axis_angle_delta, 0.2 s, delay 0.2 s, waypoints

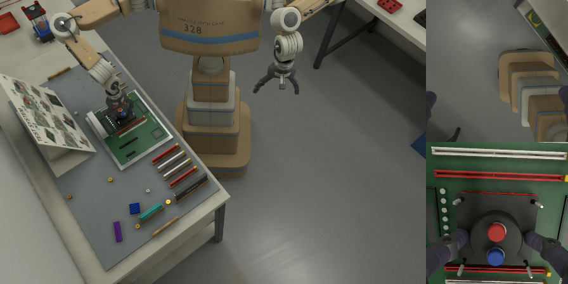R 301 -384 66, -2 -1 -100, -63 77 0, 59, tips 0 -39 146, 0 37 146. L 369 254 360, 0 0 -100, 0 -100 0, 126, tips 0 75 146, 0 -74 147. Base. Camera 1130 63 1388, -47 -2 -88, -4 100 0

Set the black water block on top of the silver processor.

right position: 0.0 -0.1 0.9; gripper: 6.2; thumb: 0.0 0.1 0.0; index: 0.0 0.3 0.0
left position: 0.0 0.0 0.0; rotation: -0.60 -0.79 0.06 0.1
base: 0.0 0.0 0.0
